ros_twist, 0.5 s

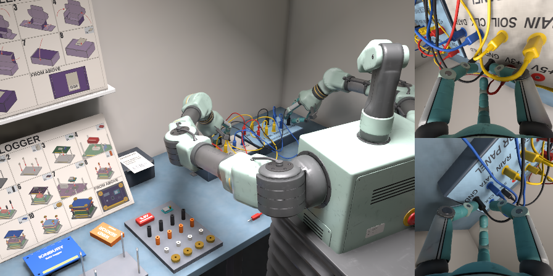R 739 -317 83, 52 37 -77, 63 45 64, 25, tips 0 -20 146, 18 10 146, -18 10 146. L 724 7 82, 36 -53 -77, -51 58 -64, 25, tips 0 20 147, 18 -11 146, -18 -10 147. Base. Camera -603 701 910, 78 -38 -49, -44 -90 0

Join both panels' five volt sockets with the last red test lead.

right_twist: {linear: {x: -0.065, y: -0.018, z: 0.107}, angular: {x: -0.34, y: 0.16, z: 0.24}}
right_gripper: {position: 0.025}
right_thumb: {thumb_x: 0.000, thumb_y: 0.000, thumb_z: 0.000}
right_index: {index_x: 0.000, index_y: 0.000, index_z: 0.000}
right_middle: {middle_x: 0.003, middle_y: 0.000, middle_z: 0.000}
left_twist: {linear: {x: -0.087, y: 0.005, z: 0.107}, angular: {x: 0.34, y: 0.15, z: -0.11}}
left_gripper: {position: 0.025}
left_thumb: {thumb_x: 0.000, thumb_y: 0.000, thumb_z: 0.000}
left_index: {index_x: -0.003, index_y: 0.001, index_z: 0.001}
left_middle: {middle_x: 0.002, middle_y: 0.001, middle_z: -0.001}
cmd_vel: {linear: {x: 0.000, y: 0.000}, angular: {z: 0.000}}
